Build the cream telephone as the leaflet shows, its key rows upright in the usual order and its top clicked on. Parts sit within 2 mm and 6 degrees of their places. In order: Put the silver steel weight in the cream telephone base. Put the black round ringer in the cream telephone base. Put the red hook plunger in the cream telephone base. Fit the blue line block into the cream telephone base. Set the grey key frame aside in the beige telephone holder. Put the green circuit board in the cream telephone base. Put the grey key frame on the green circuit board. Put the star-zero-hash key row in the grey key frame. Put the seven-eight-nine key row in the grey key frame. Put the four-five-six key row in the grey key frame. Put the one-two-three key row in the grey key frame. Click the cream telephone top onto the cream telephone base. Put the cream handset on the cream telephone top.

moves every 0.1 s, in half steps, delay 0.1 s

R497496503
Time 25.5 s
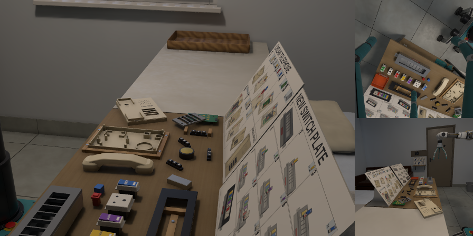C523 R400547387500600500515500599175t500404700i583548700m417548700e309479399

R503498506t500506500i495497500m505497500
R508498509t500512500i490494500m510494500
R525502518500502500500t500512500i490494500m510494500
R540504529500506500500t500511500i491495500m509495500
R562508541500508500500t500511500i490495500m510495500
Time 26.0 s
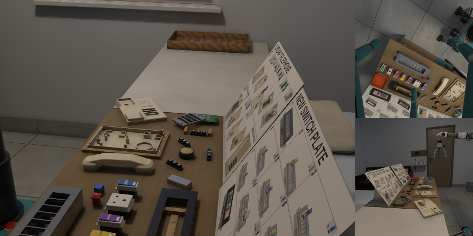C523 R402547388500600500516500599157t500415700i574542700m426542700e310480398

R580510552500510500500t500511500i490495500m510495500
R600514566500512500500t500511500i491495500m509495500
R618518577500514500500t500511500i491494500m509494500
R633520587499516499500t500511500i491494500m509494500
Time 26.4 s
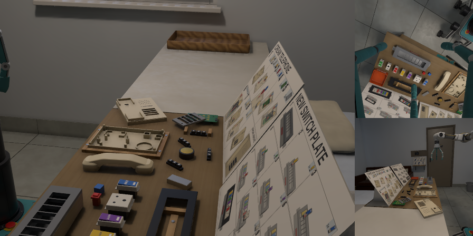C523 R414549395499600500521500598130t500429700i562536700m438536700e323486395

R640522592499516499500t500511500i490494500m509494500
R643522595499516499500t500511500i490495500m510495500
R643522595499516499500t500511500i490494500m510495500e657558530
R644522593499516499500t500511500i490494500m510494500e658548543
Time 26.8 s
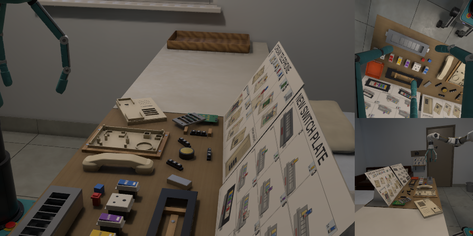C523 R437553409499600500530500595103t500443700i550529700m449529700e348498395

R644522593499518499500t500512500i490494500m510494500
R644522593499518499500t500512500i490494500m510494500
R643522595500518497500t500512500i490494500m510494500
R641522593500516497500t500505500i490495500m510494500
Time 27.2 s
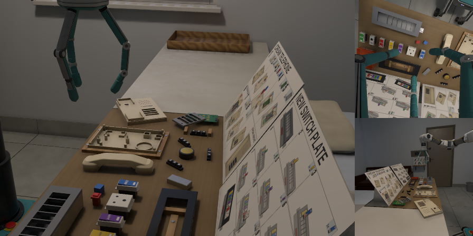C523 R462558424499600500539501592073t500459700i538522700m462522700e375506404

R637520592500516497500t500505500i495497500m505497500
R629520586499514499500t500502499
R617516578499514499500t500511498i490494498m510495498
R597514566499512499500t500502499i498499499m503499499
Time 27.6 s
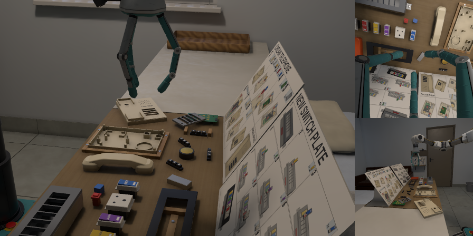C523 R485562439499600500548500588055t500466700i530517700m470517700e398509419

R578510553499510499500t500507499i490494498m510494498
R556508538t500495501i504503501m496502501
R538504527500504497500i504502501
R520502517t500495501
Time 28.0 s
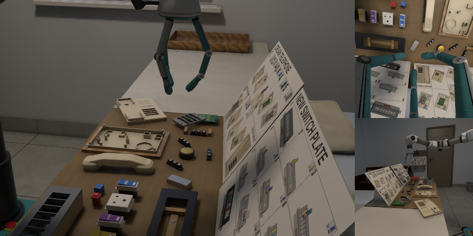C523 R500564449499600500553501585039t500473698i522513698m478513698e411508433

R508498509500502497500
hold
hold
hold
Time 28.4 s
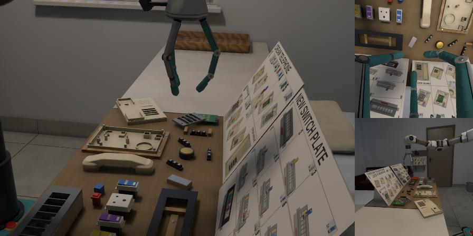C523 R503565450500600500554500584051t500468699i528516700m472516700e413508436

hold
R497498503
hold
R496496504
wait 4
